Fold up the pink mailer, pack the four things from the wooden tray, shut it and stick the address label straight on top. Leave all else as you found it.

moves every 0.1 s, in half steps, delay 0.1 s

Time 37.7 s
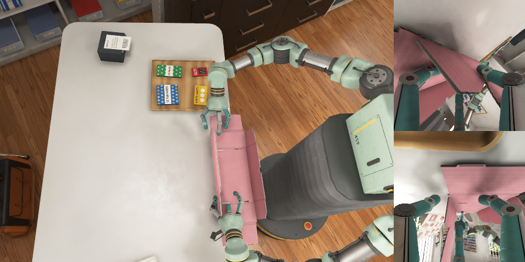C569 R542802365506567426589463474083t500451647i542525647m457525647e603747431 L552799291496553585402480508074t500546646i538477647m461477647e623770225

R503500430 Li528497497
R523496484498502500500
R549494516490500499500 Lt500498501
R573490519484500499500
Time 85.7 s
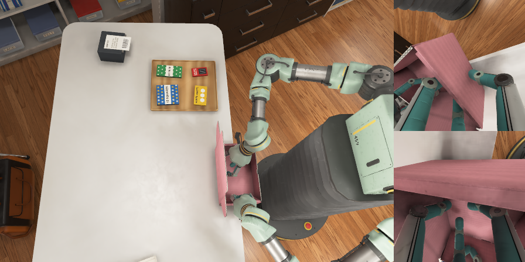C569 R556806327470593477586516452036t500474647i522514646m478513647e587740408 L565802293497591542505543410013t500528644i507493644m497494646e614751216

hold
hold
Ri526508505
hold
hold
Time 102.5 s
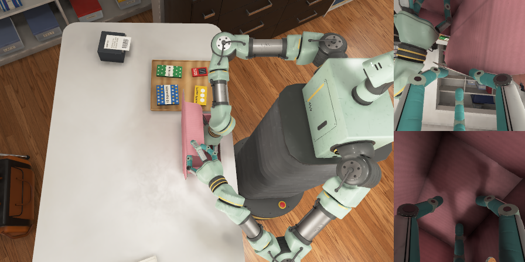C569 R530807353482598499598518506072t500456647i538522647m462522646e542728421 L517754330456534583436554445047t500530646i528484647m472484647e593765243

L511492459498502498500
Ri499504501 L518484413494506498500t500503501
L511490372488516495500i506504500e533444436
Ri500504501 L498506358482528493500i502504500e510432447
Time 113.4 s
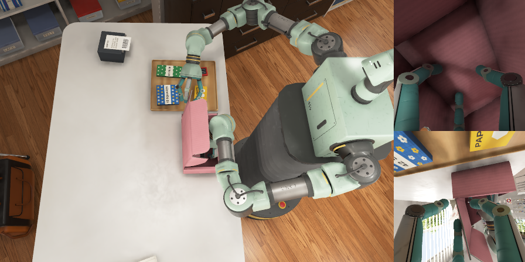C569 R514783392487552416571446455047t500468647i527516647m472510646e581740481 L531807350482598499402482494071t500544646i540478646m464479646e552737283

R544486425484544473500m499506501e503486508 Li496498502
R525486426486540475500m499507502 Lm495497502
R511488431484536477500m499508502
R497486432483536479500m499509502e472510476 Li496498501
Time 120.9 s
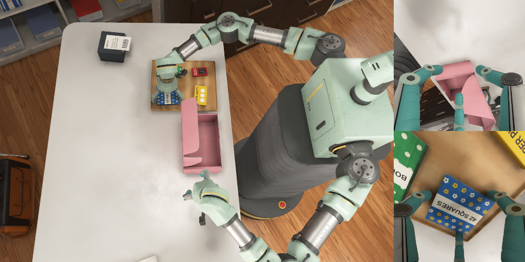C569 R488807411500600500508500400114t500435647i556532647m443532647e548728444 L524770298492594533408506462072t500544646i538478647m461477646e581723232

Rt500505500i501501500m499501500
Rt500499500i496499500m502500500
Rt500499501i490495502m507497501
Rt500503501i484492501m514493501
R502488500t500508501i481490501m517491501
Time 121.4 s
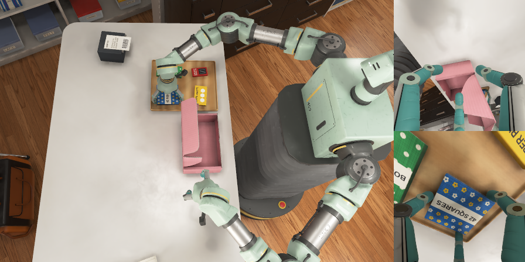C569 R488807411500600500508500400110t500438647i556531647m444530647e548729444 L524770298492594533408506462072t500544646i538478647m461477646e581723232

R502474502
R502446502i483493500m517494500
R504418502
R504400500
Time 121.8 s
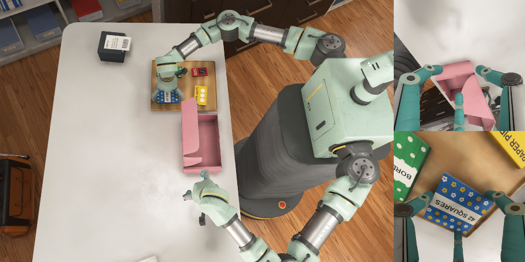C569 R488801411500600500508500400109t500438648i555529647m444528647e548724446 L524770298492594533408506462072t500544646i538478647m461477646e581723232

R504400500
R504428500
R504460500
hold
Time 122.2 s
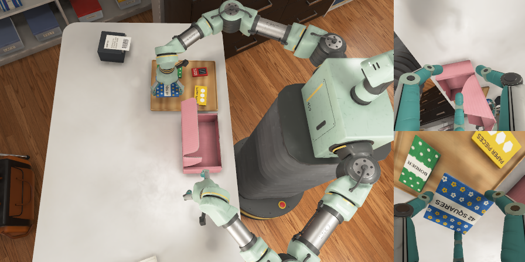C569 R489788411500600500508500400109t500438648i555529647m444528647e548717448 L524770298492594533408506462072t500544646i538478647m461477646e581723232

Rm517495500
Ri483494500
R502496500
R527494494500480500500
R569488483500446500500
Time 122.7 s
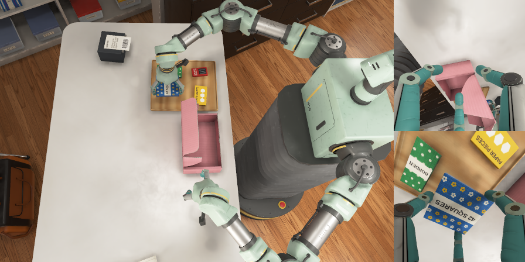C569 R489788411500600500510500401109t500438648i555529647m444529647e549716448 L524770298492594533408506462072t500544646i538478647m461477646e581723232

R612484472500414502500
R643480466500392502500
R659480461502380502500m517496500
R663478460502374502500i482495500
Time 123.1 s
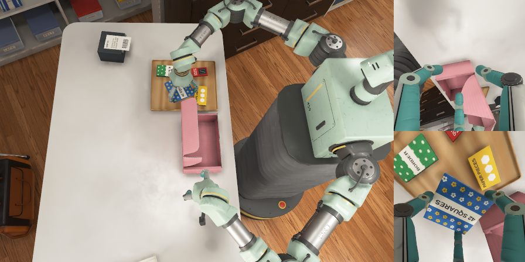C569 R509785406498600500560501420109t500438648i555529647m445529647e554713459 L524770298492594533408506462072t500544646i538478647m461477646e581723232

R663478458502372502500
R662478453502374500500
R649482441504384500500e493468489
R609486408502412500500
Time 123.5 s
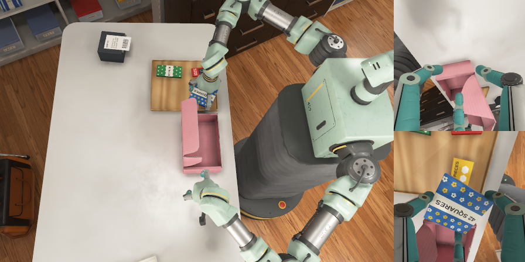C569 R535782398496600500598504480109t500439648i555530647m444529647e557708464 L524770298492594533408506462072t500544646i538478647m461477646e581723232

R565492374502442500500m518495500
R525496347500470498500
R498500337
R471504340
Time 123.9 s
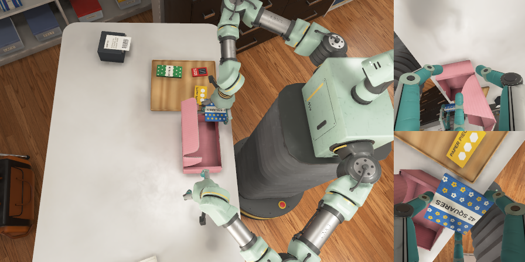C569 R542781375496600500600504506109t500439648i555530647m444529647e547707444 L524770298492594533408506462072t500544646i538478647m461477646e581723232

R454518354500500500500
R440550385
R439588421
R459624459
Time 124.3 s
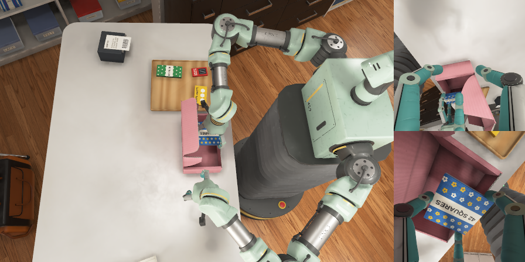C569 R533788354497600501600503506109t500439648i555530647m444529647e541713422 L524770298492594533408506462072t500544646i538478647m461477646e581723232

R481634485
R498602500
R502558504
R504524504
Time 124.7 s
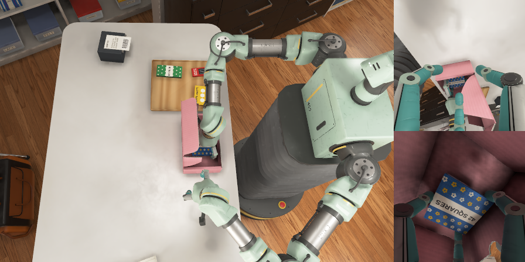C569 R531806352497600500600503506109t500439648i555530647m444529647e541725418 L524770298492594533408506462072t500544646i538478647m461477646e581723232

R502512502
hold
hold
hold
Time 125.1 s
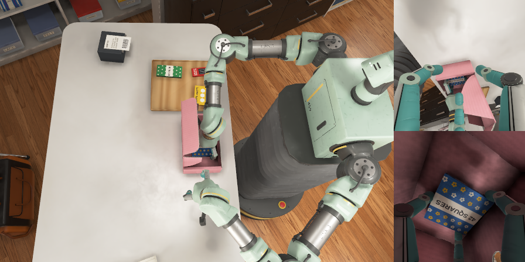C569 R531808351497600500600503506109t500439648i555530647m445530647e542726418 L524770298492594533408506462072t500544646i538478647m461477646e581723232

R502498504t500504500i488496501m512497501
R502496504t500501500i497499500m503499500
Rt500499500i501500500m499500500
Rt500497500i502501500m498501500
Rt500496500i503502500m497502500
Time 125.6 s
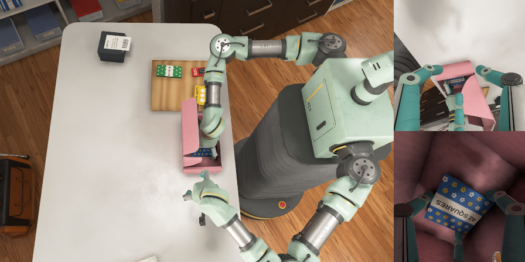C569 R531808352497600500600503506112t500437648i557531646m443530646e542726418 L524770298492594533408506462072t500544646i538478647m461477646e581723232

Rt500494500i504503500m496503500
Rt500494499i504504500m496504500
Ri502503500m498503500
hold
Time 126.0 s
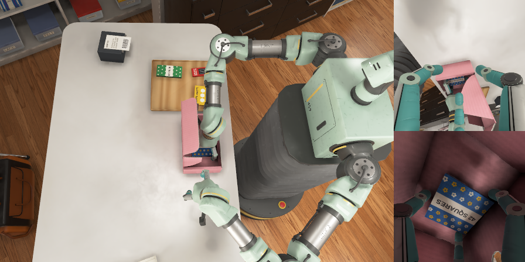C569 R531808352497600500600503506124t500431647i561534647m439534647e542726418 L524770298492594533408506462072t500544646i538478647m461477646e581723232

Rm500501500
hold
hold
R504496502
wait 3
R500442504
R502390506
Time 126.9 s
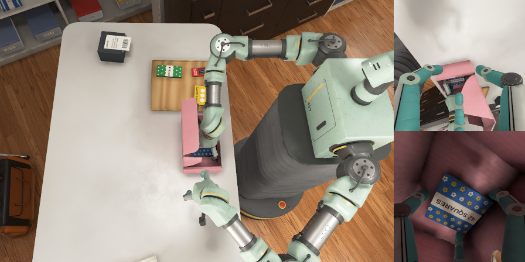C569 R531807352497600500600503506125t500430647i561535647m439535647e541725418 L524770298492594533408506462072t500544646i538478647m461477646e581723232

R522358524
R553368546
R578404582500494500500
R586440612500486500500
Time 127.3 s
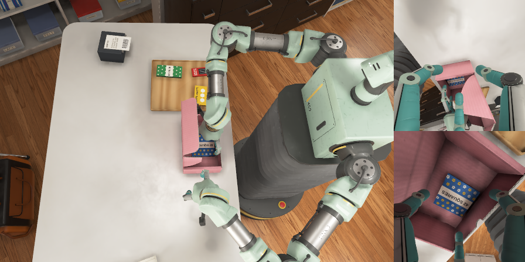C569 R535787356496600500600504506125t500430647i561535647m439535647e542710427 L524770298492594533408506462072t500544646i538478647m461477646e581723232

R568470643502472498500
R543488661502460498500
R522494670502452498500e573468658
R512498673502448498500
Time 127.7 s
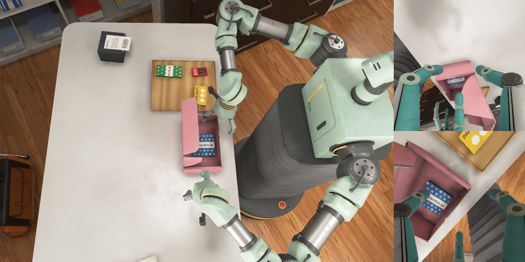C569 R545781379496600499598504522125t500430647i561535647m439535647e550705451 L524770298492594533408506462072t500544646i538478647m461477646e581723232

R508496673504446500500
R508496673504444500500
R506496673504444500500
R498498670502444498500
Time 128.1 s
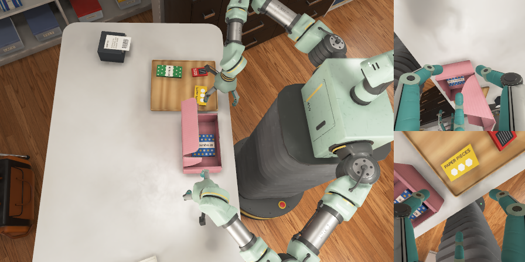C569 R546781407496600500586504550125t500430647i561535647m439535647e568701476 L524770298492594533408506462072t500544646i538478647m461477646e581723232

R463500650502440498500e595492577
R423502627502436498500
R379502594504434498500
R353504568504436498500
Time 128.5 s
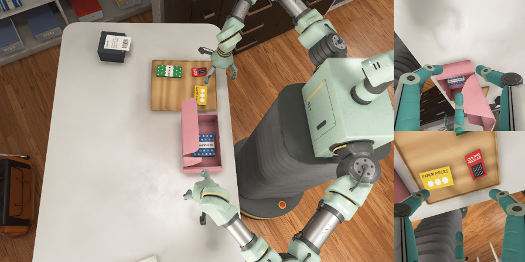C569 R539781432497600499564503576125t500430647i561535647m439535647e580700485 L524770299492594533408506462072t500544646i538478647m461477646e581723232

R340504551504436498500
R338504545502438498500
R343504543502440500500
R351506539502442500500
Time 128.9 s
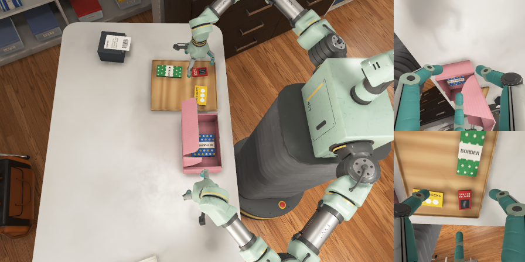C569 R512783441500600500534500594125t500430647i561535647m439535647e568700475 L524770298492594533408506462072t500544646i538478647m461477646e581723232

R375536533500450500500
R404574525500462502500
R441582514500476502500
R471558506
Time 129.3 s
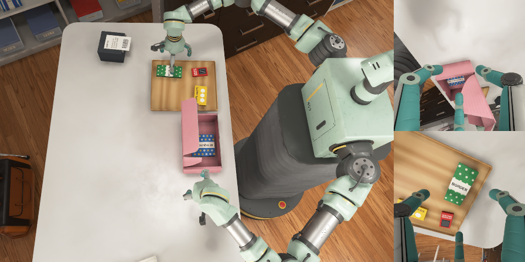C569 R492790447501600499508501600125t500430647i561535647m439535647e556709462 L524770298492594533408506462072t500544646i538478647m461477646e581723232

hold
hold
hold
hold
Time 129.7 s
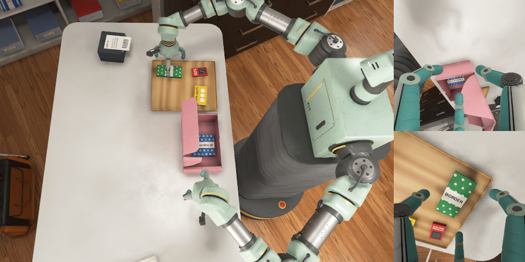C569 R489795447500600500504500600125t500430647i561535647m439535647e555711460 L524770298492594533408506462072t500544646i538478647m461477646e581723232

R504498500
Rt500502500i498499500m502499500
R502508500t500510500i491495500m509495500
R502524500t500512500i489494500m510494500
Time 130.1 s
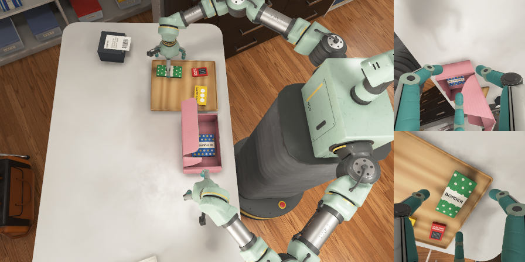C569 R489795447500600500504500600122t500431647i560534647m440534647e555711460 L524770298492594533408506462072t500544646i538478647m461477646e581723232

R502548498500498500500i489494500m510494500
R502566498t500505500i489494500m510494500
R504560498t500503500i489494500m511494500
R504538500t500505500i489494500m511494500
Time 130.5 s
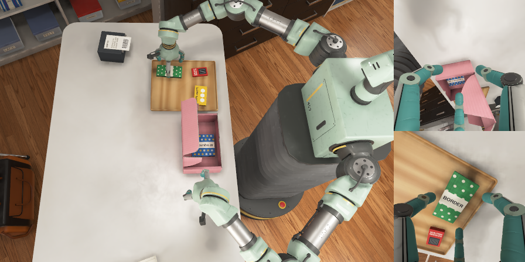C569 R489804447500600500503500600093t500443647i546526647m453527647e554718458 L524770298492594533408506462072t500544646i538478647m461477646e581723232

R504516500t500507500i491495500m510495500
Rt500509500i496498500m504498500
Rt500509500i497498500m504498500
Rt500501500i496497499m505497499
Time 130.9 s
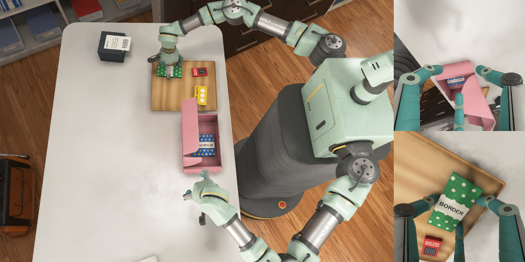C569 R489807447500600500503500600076t500449647i538522647m462522647e554719458 L524770298492594533408506462072t500544646i538478647m461477646e581723232

Rt500504500i490493498m510493498
Rt500508499i485490496m515490496
R502490498t500510499i488492497m511492497
R504478498t500515498i491490498m509491498
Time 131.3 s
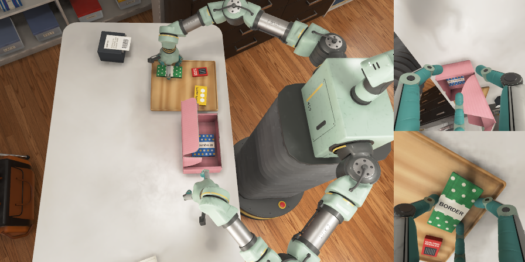C569 R489807447500600500503500600065t500448647i529520645m471520645e554719458 L524770298492594533408506462072t500544646i538478647m461477646e581723232

R504452498t500516498i496491499m504491499
R504424500t500514498i497490499m503490499
R502404500i498489498
R504398500m502489498
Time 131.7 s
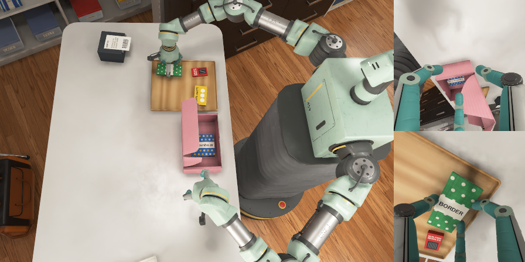C569 R489800447500600500503500600062t500449647i527519645m473519645e555713460 L524770298492594533408506462072t500544646i538478647m461477646e581723232

R504418500
R504450500i499490499m501490499
hold
Ri500490499m500490499
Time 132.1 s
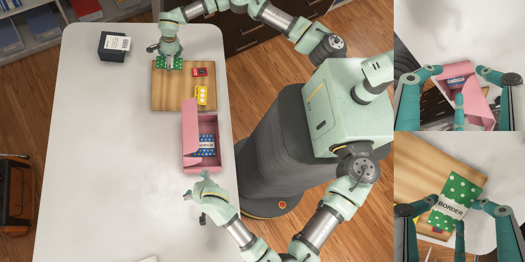C569 R489788447500600500503500600062t500448646i527517645m472518646e556707462 L524770298492594533408506462072t500544646i538478647m461477646e581723232

hold
hold
R543492487
R584486474500500502500e540466551
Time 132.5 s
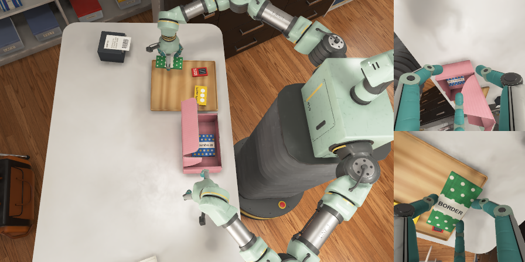C569 R489788447500600500503500600063t500448646i528517646m472517646e556706462 L524770298492594533408506462072t500544646i538478647m461477646e581723232

R623480463e561460573
R646478456500500504500
R658478451
R664478450
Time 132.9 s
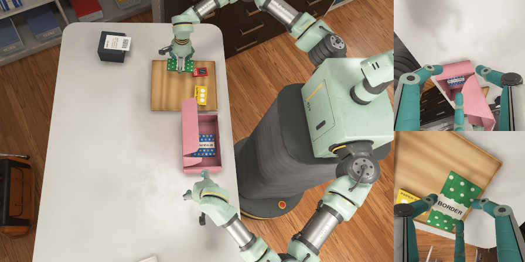C569 R508785441498600500503500600063t500447646i528517646m472517646e569700476 L524770298492594533408506462072t500544646i538478647m461477646e581723232

R661478439500504502500
R648480424500510502500
R618482398498520502500
R572488369498534500500
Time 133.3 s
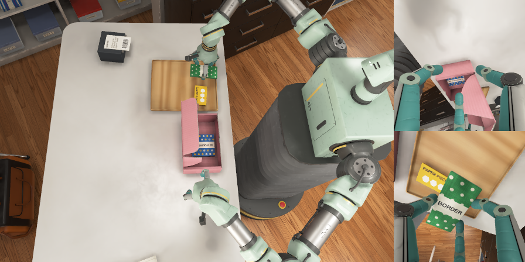C569 R534782431496600500506500600063t500447646i528517646m472517646e577698482 L524770298492594533408506462072t500544646i538478647m461477646e581723232

R531494344498546498500e400498409
R506498330498552498500e382502379
R497498325496554498500e386510363
R496498327496554500500e398518360
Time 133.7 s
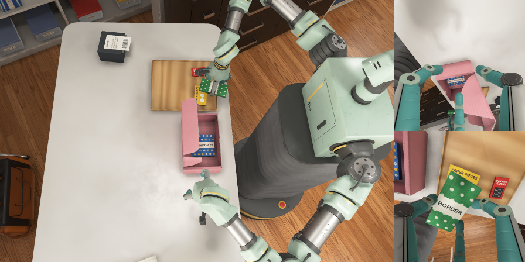C569 R539781406496600501531500595063t500447646i528517646m472517646e560698465 L524770298492594533408506462072t500544646i538478647m461477646e580723232

R496498327496556500500e408524351
R496500329496558500500e421526344
R492502337496570502500
R483506352496590502500
